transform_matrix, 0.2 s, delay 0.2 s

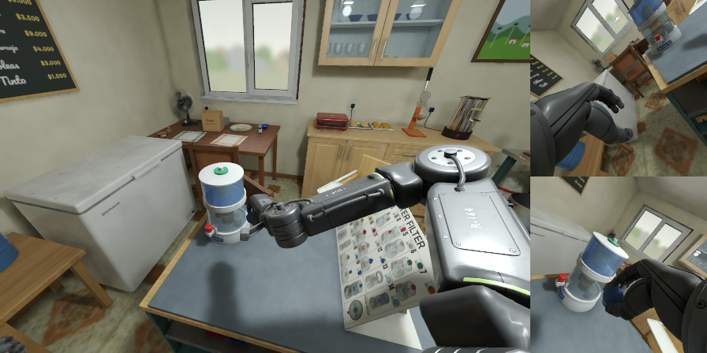R 526 -191 269, 43 7 -90, 89 -17 42, 27, tips 12 18 104, 20 57 105, 4 57 105, -9 36 47, -18 35 43. L 457 353 158, 29 -13 -95, -87 39 -31, 36, tips 12 -15 104, 20 -63 105, 5 -64 106, -8 -34 56, -18 -33 50. Base. Head -26 32. Camera 133 -38 668, 76 -37 -53, -44 -90 0
right matrix: 0.128 0.892 0.434 0.526 0.983 -0.173 0.066 -0.191 0.134 0.418 -0.898 0.269; gripper: 0.027; thumb: 0.012 0.018 0.104; index: 0.020 0.057 0.105; middle: 0.004 0.057 0.105; ring: -0.009 0.036 0.047; little: -0.018 0.035 0.043
left matrix: -0.408 -0.867 0.286 0.457 -0.913 0.388 -0.128 0.353 0.000 -0.314 -0.950 0.158; gripper: 0.036; thumb: 0.012 -0.015 0.104; index: 0.020 -0.063 0.105; middle: 0.005 -0.064 0.106; ring: -0.008 -0.034 0.056; little: -0.018 -0.033 0.050
base: 0.000 0.000 0.000
head: -0.452 0.559

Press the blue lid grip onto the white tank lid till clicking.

right matrix: 0.321 0.890 0.324 0.620 0.918 -0.376 0.122 -0.143 0.231 0.259 -0.938 0.358; gripper: 0.012; thumb: 0.015 0.047 0.094; index: 0.018 0.043 0.101; middle: 0.005 0.044 0.100; ring: -0.009 0.036 0.046; little: -0.018 0.034 0.043
left matrix: -0.409 -0.867 0.286 0.457 -0.913 0.388 -0.129 0.353 0.001 -0.314 -0.949 0.158; thumb: 0.013 -0.015 0.104; little: -0.018 -0.033 0.049
head: -0.451 0.559
